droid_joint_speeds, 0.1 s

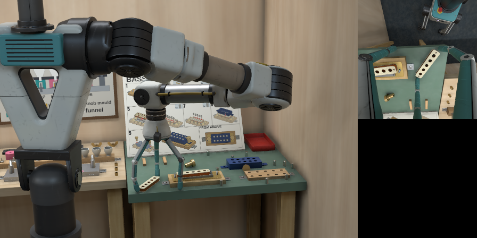R joints 55 58 -85 136 59 -86 6, 380 -189 14, 0 1 -100, 31 95 1, 130, tips 0 -72 200, 62 36 199, -62 36 199. Torso joints 440. Base. Camera -1154 -473 653, 95 13 -27, 13 -99 -3

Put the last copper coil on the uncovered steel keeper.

[0.00, 0.00, 0.00, 0.00, 0.00, 0.00, 0.00, 0.27, 0.000, 0.000, 0.000, -0.048, -0.025, 0.005, 0.047, -0.025, 0.007, 0.000, 0.000, 0.000, 0.00]
